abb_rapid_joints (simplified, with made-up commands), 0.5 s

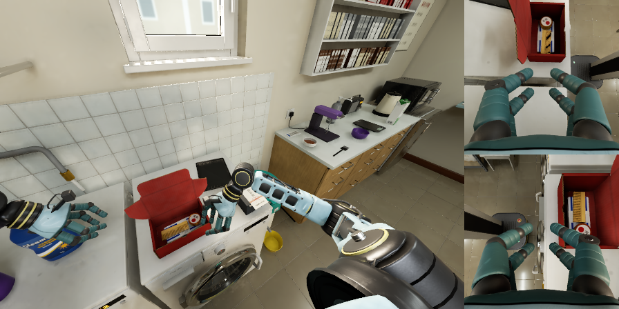R joints 19 46 -27 118 78 -83 42, 402 -120 158, 0 58 -82, 100 0 0, 25, tips 19 -21 131, 19 20 131, -19 21 131, -19 -20 131. L joints 45 27 -20 78 72 -103 24, 551 184 218, 0 -58 -82, -100 0 0, 25, tips 19 21 131, 19 -21 131, -19 -21 131, -19 21 131. Torso joints 811. Base. Camera 128 -43 675, 68 -41 -61, -51 -86 0
T_ROB_R: MoveAbsJ [19.0,45.7,-27.3,117.9,78.1,-83.0,42.4], v10, fine, tool0;
T_ROB_R: g_MoveTo 24.8;
T_ROB_R: Set_thumb [18.7,-20.6,130.7];
T_ROB_R: Set_index [18.6,20.4,130.6];
T_ROB_R: Set_middle [-18.6,20.5,131.1];
T_ROB_R: Set_ring [-18.6,-20.2,130.7];
T_ROB_L: MoveAbsJ [45.4,27.4,-19.6,77.6,71.9,-103.2,24.2], v10, fine, tool0;
T_ROB_L: g_MoveTo 24.9;
T_ROB_L: Set_thumb [18.6,20.5,131.0];
T_ROB_L: Set_index [18.6,-20.6,131.3];
T_ROB_L: Set_middle [-18.6,-20.6,131.3];
T_ROB_L: Set_ring [-18.6,20.7,131.3];
Set_torso [810.9];
Set_base [0.0,0.0,0.0];

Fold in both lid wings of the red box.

T_ROB_R: MoveAbsJ [23.0,44.7,-26.9,112.7,80.2,-85.4,39.7], v50, fine, tool0;
T_ROB_R: g_MoveTo 25.3;
T_ROB_R: Set_thumb [18.7,-20.8,130.8];
T_ROB_R: Set_index [18.6,20.8,130.6];
T_ROB_R: Set_middle [-18.6,20.5,130.6];
T_ROB_R: Set_ring [-18.6,-20.5,130.8];
T_ROB_L: MoveAbsJ [47.0,26.1,-20.5,75.4,71.2,-102.6,23.9], v30, fine, tool0;
T_ROB_L: g_MoveTo 24.6;
T_ROB_L: Set_thumb [18.6,20.1,131.3];
T_ROB_L: Set_index [18.6,-20.3,131.5];
T_ROB_L: Set_middle [-18.6,-20.3,131.5];
T_ROB_L: Set_ring [-18.6,20.4,131.5];
Set_base [-0.3,1.8,-0.5];
